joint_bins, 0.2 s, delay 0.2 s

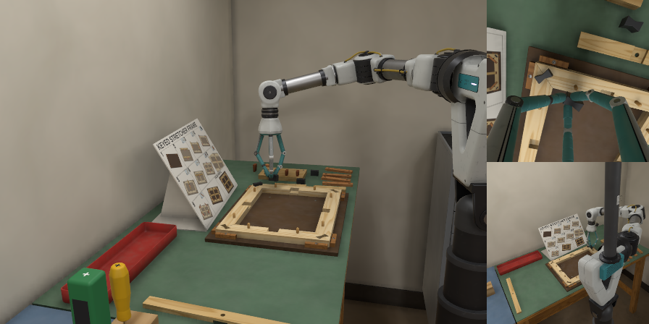R joints 94 69 -106 77 -82 78 30, 528 -461 83, -2 8 -100, -91 41 5, 9, tips 0 -10 199, 10 6 199, -10 6 199. Torso joints 419. Base. Camera 446 1044 556, 11 -96 -27, -99 -11 -2

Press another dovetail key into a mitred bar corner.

129 114 125 129 132 121 155 0 128 128 128 128 128 128 128 128 128 129 128 128 128
